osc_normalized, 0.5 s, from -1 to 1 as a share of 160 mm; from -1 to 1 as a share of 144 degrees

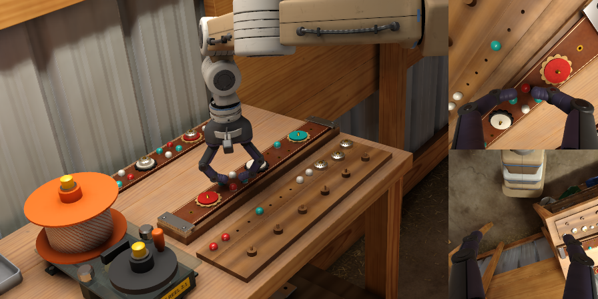R 285 17 303, 0 0 -100, 0 100 0, 126, tips 0 -74 146, 0 74 147. L 369 545 50, 0 0 -100, 34 94 0, 19, tips 0 19 131, 0 -16 130. Base. Camera -619 887 717, 83 -28 -49, -37 -92 -11

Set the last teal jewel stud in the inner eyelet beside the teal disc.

[-0.006, -0.005, 0.001, 0.000, 0.000, 0.000, -1.00, 0.000, 0.000, 0.000, 0.000, 0.000, 0.000, -0.420, -0.093, -0.024, 0.000, 0.000, 0.000, 0.60, 0.000, 0.004, -0.009, 0.000, 0.000, 0.000, 0.000, 0.000, 0.000]
